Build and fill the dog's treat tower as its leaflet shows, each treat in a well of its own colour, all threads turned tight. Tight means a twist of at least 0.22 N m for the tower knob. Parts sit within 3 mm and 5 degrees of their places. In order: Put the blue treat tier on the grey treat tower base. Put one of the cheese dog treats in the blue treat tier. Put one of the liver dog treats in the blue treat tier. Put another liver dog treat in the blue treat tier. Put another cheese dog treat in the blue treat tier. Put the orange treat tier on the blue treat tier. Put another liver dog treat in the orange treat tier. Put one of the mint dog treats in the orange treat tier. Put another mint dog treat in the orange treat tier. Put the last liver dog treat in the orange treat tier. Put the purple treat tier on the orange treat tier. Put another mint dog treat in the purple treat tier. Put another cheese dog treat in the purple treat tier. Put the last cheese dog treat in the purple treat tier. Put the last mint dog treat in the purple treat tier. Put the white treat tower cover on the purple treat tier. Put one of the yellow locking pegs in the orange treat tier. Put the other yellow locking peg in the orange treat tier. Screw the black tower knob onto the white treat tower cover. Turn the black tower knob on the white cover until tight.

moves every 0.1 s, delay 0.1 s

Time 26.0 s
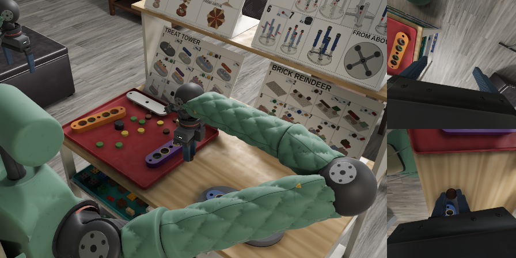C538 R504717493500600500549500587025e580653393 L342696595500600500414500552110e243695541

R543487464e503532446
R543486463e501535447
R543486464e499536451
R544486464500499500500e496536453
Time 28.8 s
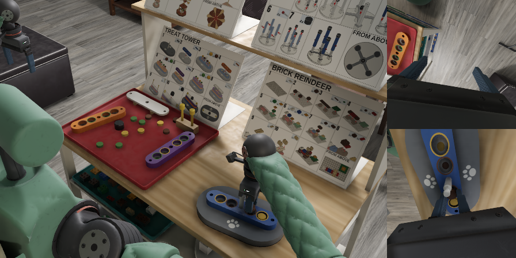C538 R547734458500600500549500587025e576699337 L343696596500600500414500552110e243695541

R500507499
R500502499
hold
R500497499
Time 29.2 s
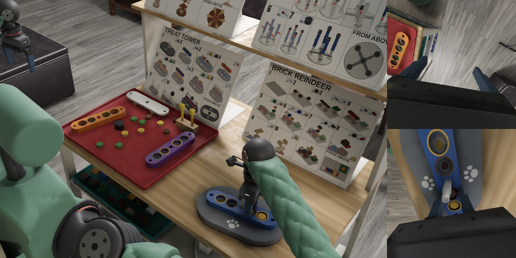C538 R547737458500600500549501587035e576700337 L343696596500600500414500552110e243695541

R500488499
R500476499
R499462500
R497452502
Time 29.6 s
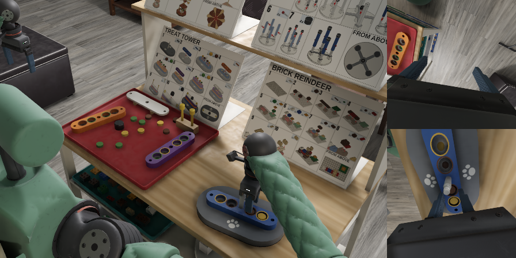C538 R547730458500600500549500587035e576699337 L343696595500600500414500552110e243695541

R492454510500501499500e507468522
R486463521500503500500e509459531
R478476534500504500500
R473492542500504500500
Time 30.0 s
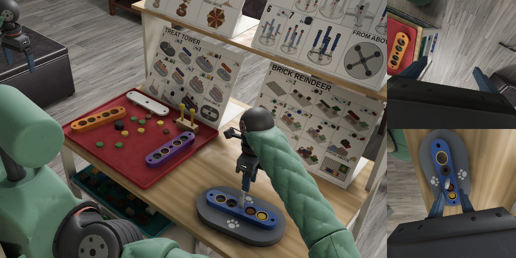C538 R543713465500600500551500586035e579689345 L343696595499600500414500551110e243695541

R471508544500505500500
R471511545500505500500e507460557
R470512545500505500500e504460560
R471512544501505500500e502468560
